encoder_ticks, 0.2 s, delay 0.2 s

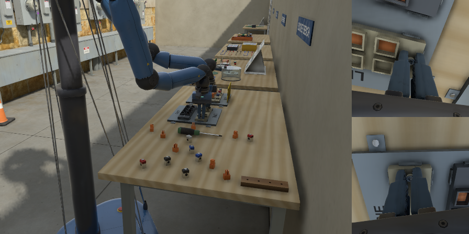R joints -19 11 83 0 -94 -45, 483 -79 36, 0 0 -100, -90 44 0, 9. L joints -15 31 53 0 -84 -16, 590 75 36, 0 0 -100, 52 86 0, 9. Torso joints 818. Base. Camera -138 -1402 564, 32 88 -34, 94 -34 0
1834,2176,2990,2047,977,1531,9,1873,2401,2648,2048,1095,1869,9,818,0,0,2048

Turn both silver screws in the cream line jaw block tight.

1834,2178,2984,2048,980,2074,0,1873,2406,2634,2048,1103,1374,0,818,0,0,2048
